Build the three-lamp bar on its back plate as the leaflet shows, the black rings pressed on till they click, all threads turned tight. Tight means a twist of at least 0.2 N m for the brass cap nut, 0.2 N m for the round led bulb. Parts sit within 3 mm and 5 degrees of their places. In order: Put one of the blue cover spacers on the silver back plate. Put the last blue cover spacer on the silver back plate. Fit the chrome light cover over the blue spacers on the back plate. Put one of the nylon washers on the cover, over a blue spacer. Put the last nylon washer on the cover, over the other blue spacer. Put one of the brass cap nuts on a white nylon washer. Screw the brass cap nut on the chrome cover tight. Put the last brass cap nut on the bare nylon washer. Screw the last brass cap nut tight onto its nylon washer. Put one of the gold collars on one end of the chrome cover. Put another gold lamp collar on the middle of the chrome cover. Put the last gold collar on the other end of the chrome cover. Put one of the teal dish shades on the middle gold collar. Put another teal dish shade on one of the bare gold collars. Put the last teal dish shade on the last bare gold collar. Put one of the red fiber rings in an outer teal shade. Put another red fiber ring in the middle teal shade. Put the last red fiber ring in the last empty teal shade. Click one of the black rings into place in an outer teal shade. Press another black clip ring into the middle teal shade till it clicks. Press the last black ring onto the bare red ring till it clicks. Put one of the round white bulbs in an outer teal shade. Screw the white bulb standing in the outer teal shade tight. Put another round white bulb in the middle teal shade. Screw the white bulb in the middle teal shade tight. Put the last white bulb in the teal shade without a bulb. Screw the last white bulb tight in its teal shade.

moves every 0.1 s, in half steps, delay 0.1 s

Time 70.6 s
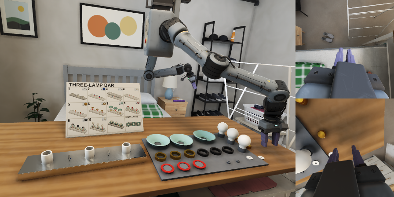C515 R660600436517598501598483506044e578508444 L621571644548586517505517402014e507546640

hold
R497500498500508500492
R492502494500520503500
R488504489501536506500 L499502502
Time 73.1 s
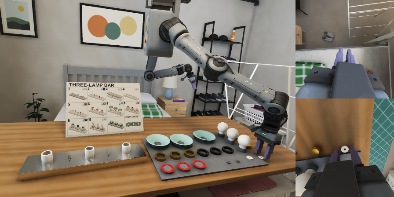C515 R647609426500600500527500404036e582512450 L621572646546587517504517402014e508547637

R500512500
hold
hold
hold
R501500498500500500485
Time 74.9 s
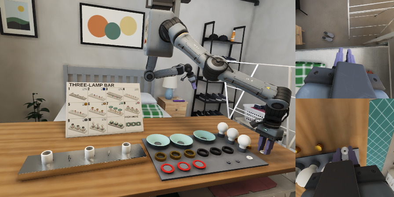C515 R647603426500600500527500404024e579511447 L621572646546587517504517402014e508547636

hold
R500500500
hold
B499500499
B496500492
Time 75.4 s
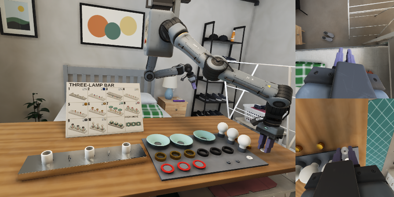C515 R647602426500600500527500404024e579511447 L621572646546587517504517402014e508547637

B491500479
L498502499 B484500464
B478500452
B473501442
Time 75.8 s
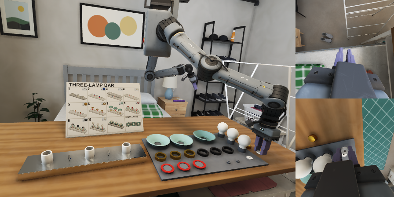C515 R635602418500600500521500402024e569511443 L622572640547587514498517401014e509547637

B469501434
B467502429
B468502429
B469501431
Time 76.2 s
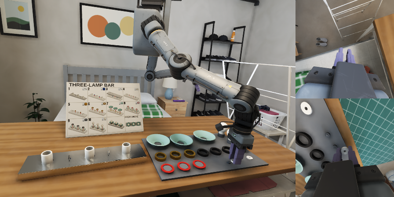C515 R591602398500600500502500400024e531511435 L622572617549587505479517404014e511547637

B471501437
B475501445
B481501457
B487500471
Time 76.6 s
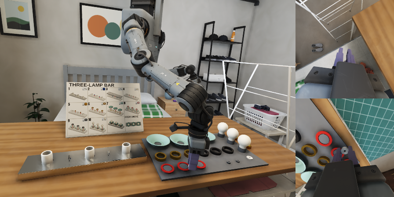C515 R545602386500600500482500402024e493511435 L618573596549587495461517410014e513547637

B493500485
hold
hold
hold
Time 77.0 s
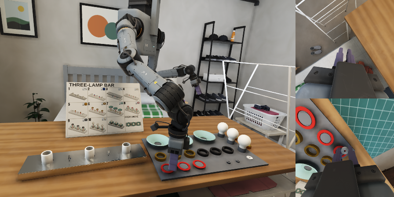C515 R531602385500600500477500403024e482511436 L616572590549587492456517412014e513547637

hold
hold
hold
R500488500
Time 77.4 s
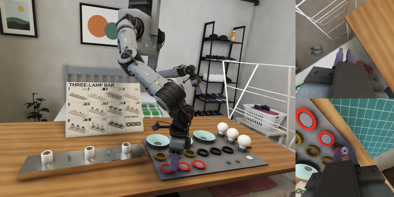C515 R532602385500600500477500403024e483511436 L617572590549587492456517412014e513547636

R496474500
R482468500498506500500
R462470500494514497500
R430478501490524495500e390500495
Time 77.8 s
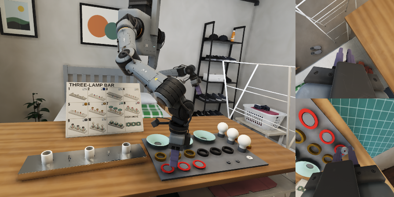C515 R531597385500600499475499403024e479511435 L617572590549587492456517412014e513547636

R405486502487534493500e360478492
R401492506489534493500e364460494
R407496507491532493500
R411496505491532493500
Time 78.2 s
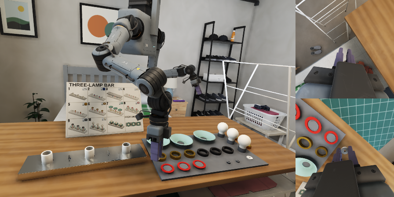C515 R515594385503599490457492410024e452507434 L616572590548587492456517412014e513547636

R409496505492532495500e408466519
R405496504494532497500e419476526
R395498507496536498500e418482536
R383498508498540498500
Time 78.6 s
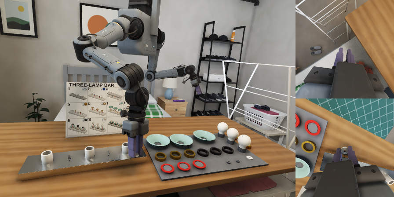C515 R492592386504598482433489426024e432500437 L616572590549587492456517412014e513547636

R376498509502542498500
R376496509506542499500
R378498512510542499500
R380500512512540499500
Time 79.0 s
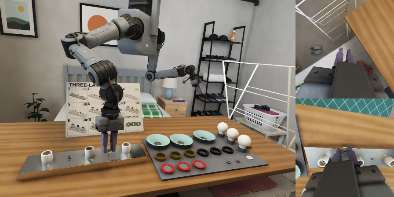C515 R466591388500599483414492450024e416498448 L616572590549587492456517412014e513547636

R384504512514540497500
R388508513517540496500
R406516511514534497500
R431526509512524499500
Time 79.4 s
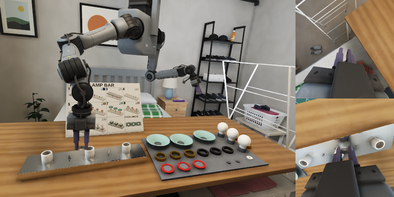C515 R440592391499600494402498479024e409499456 L616572590549587492456517412014e513547636

R463530504506512499500
R488528501502504500500
R498518500
hold
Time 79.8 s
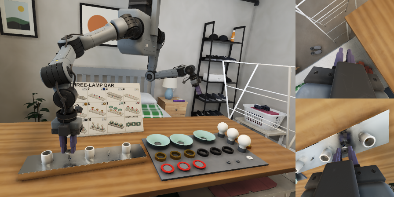C515 R430598392500600500400500490024e410500456 L616572590549587492456517412014e513547636

R500500500
hold
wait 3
R500504502
R500506502
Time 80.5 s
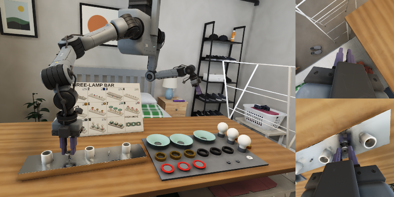C515 R431599392499600500401499490024e410501456 L616572590549587492456517412014e513547636

R500510502
R500510500
R500510500
R500512498
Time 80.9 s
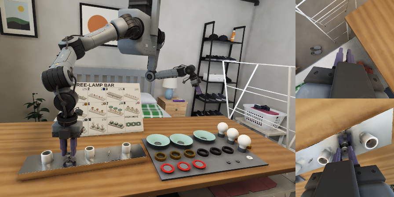C515 R431601393499600500401499490024e410501456 L616572590549587492456517412014e513547636

R500516500
R500512502
R498512502
R498512502
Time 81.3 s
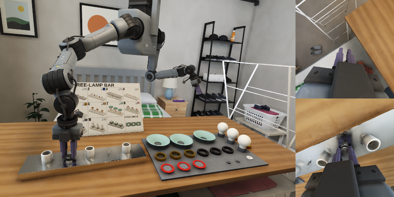C515 R431603392499600500401499490024e411502455 L616572590549587492456517412014e513547636

hold
R500502500
hold
hold
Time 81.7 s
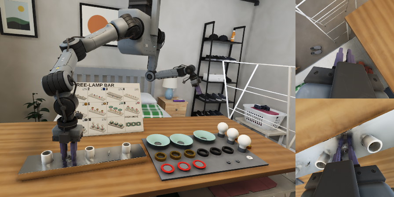C515 R431605392500600500401500490024e412503455 L617572590549587492456517412014e513547636

R500500502500500500513
hold
hold
hold
hold
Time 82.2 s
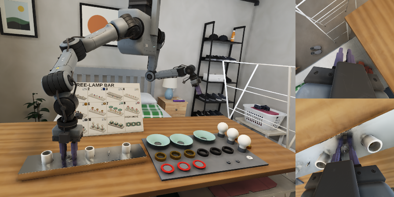C515 R431605392500600500401500490028e412503455 L616572590549587492456517412014e513547636

R500500498
hold
hold
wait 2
R500496500e498492500 L500496500
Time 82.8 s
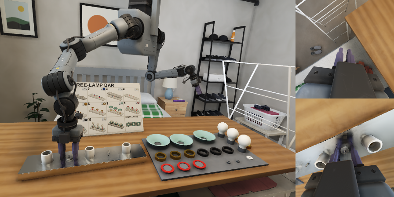C515 R430605393499600500401500490037e412503455 L616572590549587492456517412014e513547636

R500484500e498480500 L500484500e500484500
R500470500e500468500 L500470500e500468500
R500458500e498458500 L500458500e500460498
R500448500e494454501 L500448500e501460494
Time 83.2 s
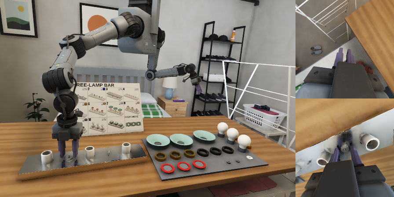C515 R431601392500600500401500490037e412499455 L616569590549587492456517412014e513544636

R500452500e496456502 L500452500e501462494
R500458500e498460502 L500458498e500460498
R500462500e500460500 L502462500e500460502
R500462500e500462500 L500462500e500460502
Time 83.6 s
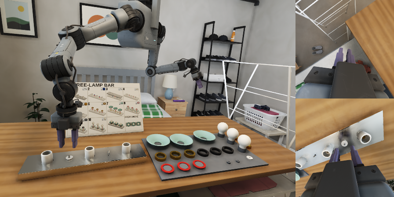C515 R430590393499600500401499490037e411489455 L616558590549587492456517412014e513535635

R500462500e500462500 L500462500e500460502
R500462500e500460500 L500460502e500460502
R500468500e502464500 L500468500e500460504
R500482500e504476500 L500482500e499466508
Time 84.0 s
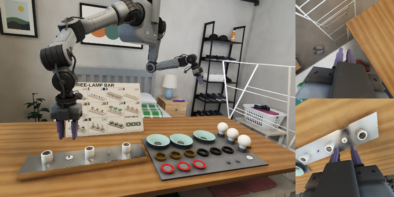C515 R431582393500600500401500490037e411481455 L617549590549587492456517412014e513527635

Re504492500 L500496500
hold
hold
hold
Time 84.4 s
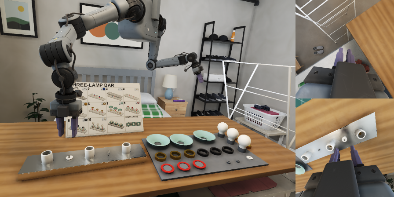C515 R430580393499600500401500490037e412478455 L616548590549587492456517412014e513522637

hold
B502500504
B507500515
B513500530
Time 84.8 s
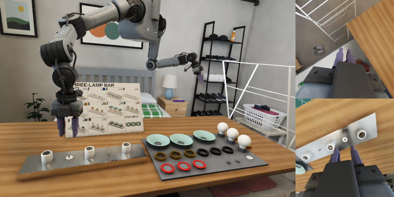C515 R432580392499600500401499489037e412478455 L617548591549587493457517412014e513522636

R504500498 B520501543
B525501554
B529501563
B531501569
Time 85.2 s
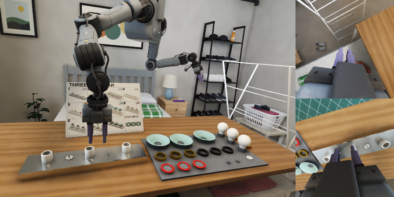C515 R461580384500600500403500477037e434478444 L620547603549587498467517407014e512522637

B532502571
B531502570
B530501566
B527501560
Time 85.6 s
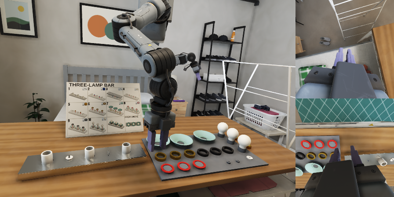C515 R520580379499600500411499455037e475478431 L622547630548587510490517402014e509522636

B522501550
B516501538
B510501523
B504500509
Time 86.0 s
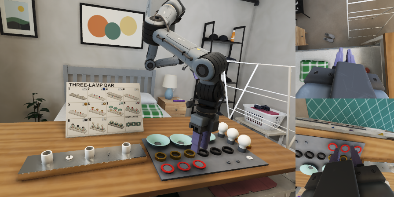C515 R552580382499600500417499443037e505478428 L621547644547587516503517401014e507522635

hold
hold
hold
hold
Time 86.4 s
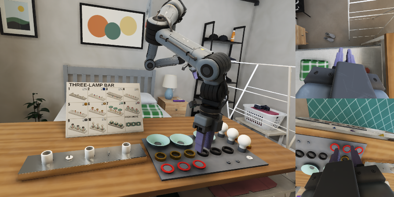C515 R555580383499600500418499442037e508478428 L620547646546587517505517402014e507522636

hold
hold
R503502500500502500500
R511504498497506498500
R522508496493510495500e500518510
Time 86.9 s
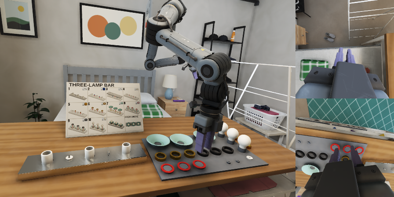C515 R556580383500600500418499443037e509478428 L620547646546587517505517402014e507522636

R531512495492516494500e504530515
R541514495490524493500e511538520
R551516497489530492500e514544525
R560520501490534490500e519550528
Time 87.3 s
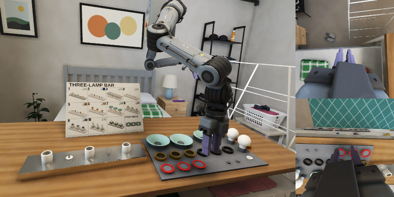C515 R562582382503600494412500453037e510484431 L620547646546587517505517402014e507522636

R568520504491540489500e527556534
R575518509491546489500e534560542
R579516520493548490500e542560545
R582514529497550490500e551560549
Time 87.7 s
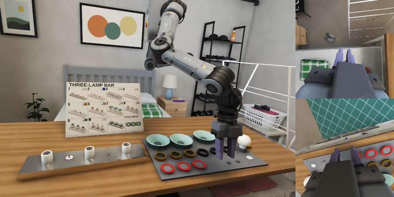C515 R579587383508598484401506486037e516496438 L620547646546587517505517402014e507522636

R587510537500552493500e561556553
R588508548502552494500e567550555
R588502555506550495500e571544555
R585496563510548497500e574536555
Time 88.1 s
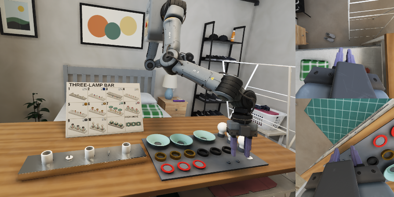C515 R596589391507598482403510521037e529508450 L620547646546587517505517402014e507522636

R585490567511544498500e575528553
R579486571513538499500
R571484570514534500500
R562482564513528502500
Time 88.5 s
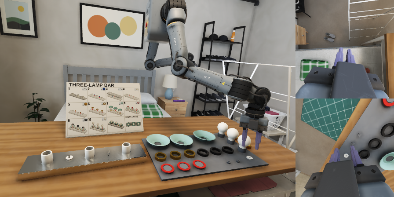C515 R616586407503600491417508556037e545514461 L620547646546587517505517402014e507522636

R552480554512522504500
R540482543510516503500
R530488531506512502500
R516494519504506501500
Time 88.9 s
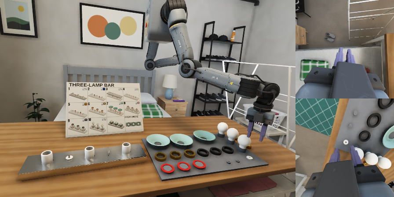C515 R627582418500600499427501569037e557515469 L620547646546587517505517402014e507522636

hold
R500498500500500500500
hold
hold
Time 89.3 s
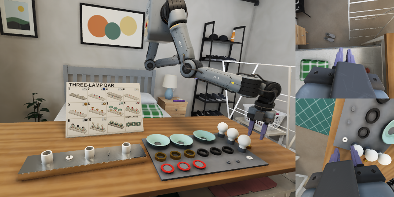C515 R628582420500600500428500570037e559515470 L620547646546587517505517402014e507522636

R500510500
R498522499
R497538500
R497552500
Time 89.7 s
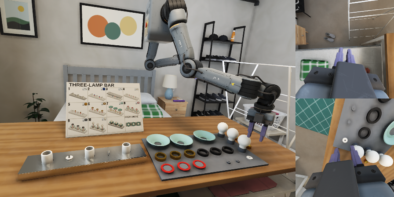C515 R628584420500600500428500570037e558515469 L620547646546587517505517402014e507522636

R498558499
R500556500
R502542501
R500526500
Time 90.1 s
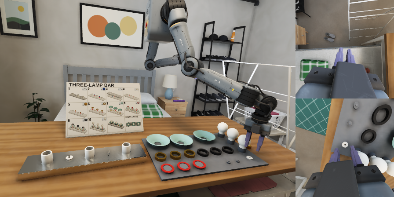C515 R628596420500600500428500570037e558513466 L620547646546587517505517402014e507522636

R501510498
hold
R499500502500502500500
hold
